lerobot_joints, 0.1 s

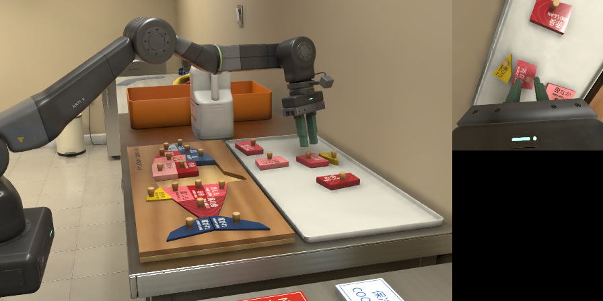R joints -16 69 23 -12 85 76, 817 101 65, 10 -18 -98, -86 -50 0, 27. Torso joints 450. Base. Camera 372 -1033 417, 19 94 -30, 98 -20 -2
{"j1.pos": -15.8, "j2.pos": 68.9, "j3.pos": 22.7, "j4.pos": -11.7, "j5.pos": 85.5, "j6.pos": 76.2, "grip.pos": 24, "t1.pos": 450.3, "forward.pos": 0.0, "left.pos": 0.0, "turn_left.pos": 0.0}

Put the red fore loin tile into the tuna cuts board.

{"j1.pos": -15.8, "j2.pos": 69.0, "j3.pos": 23.3, "j4.pos": -11.7, "j5.pos": 84.8, "j6.pos": 76.4, "grip.pos": 24, "t1.pos": 450.2, "forward.pos": 0.1, "left.pos": 0.1, "turn_left.pos": 0.0}
